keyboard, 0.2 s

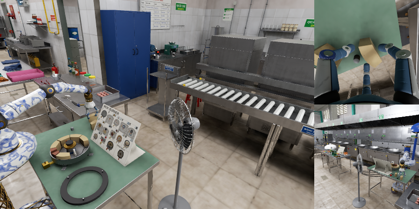R -576 815 1412, -4 100 4, 17 -4 98, 64, tips 0 -40 146, 35 20 147, -34 20 147. Base. Camera 880, 1 44 90, 100 -3 0

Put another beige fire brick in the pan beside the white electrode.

> f4 x9 thumb 0 3 0 index -3 -1 0 middle 3 -2 0
